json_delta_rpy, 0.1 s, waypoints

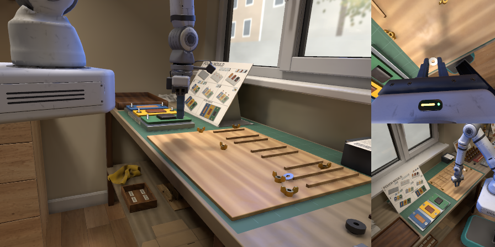R 413 -33 102, 0 0 -100, -70 -71 0, 21. Base. Camera -95 -633 270, 64 73 -24, 76 -65 5

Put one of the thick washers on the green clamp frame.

{"arm": {"position": {"x": 17.7, "y": 153.9, "z": 0.4}, "rotation": {"roll": 0.1, "pitch": 0.1, "yaw": 0.4}, "grip": 0.00}, "base": {"forward": -0.7, "left": 0.0, "turn_left": -0.1}}
